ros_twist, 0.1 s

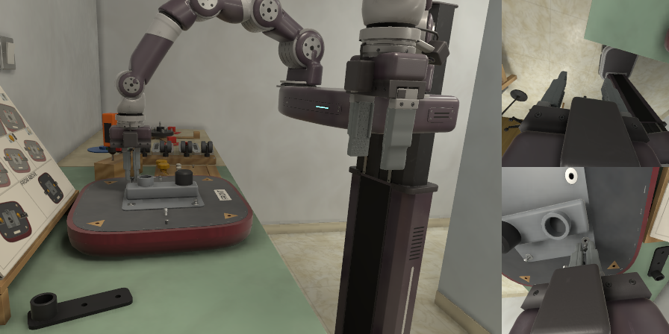R 536 -176 906, 0 0 -100, 99 -15 0, 10. L 298 407 1069, 0 0 -100, -14 -99 0, 68. Base. Camera 641 777 1156, -40 -89 -23, -91 40 4

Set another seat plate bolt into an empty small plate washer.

right_twist: {linear: {x: 0.000, y: 0.000, z: -0.048}, angular: {x: 0.00, y: 0.00, z: 0.00}}
right_gripper: {position: 0.008}
left_twist: {linear: {x: 0.000, y: 0.000, z: 0.000}, angular: {x: 0.00, y: 0.00, z: 0.00}}
left_gripper: {position: 0.068}
cmd_vel: {linear: {x: 0.000, y: 0.000}, angular: {z: 0.00}}
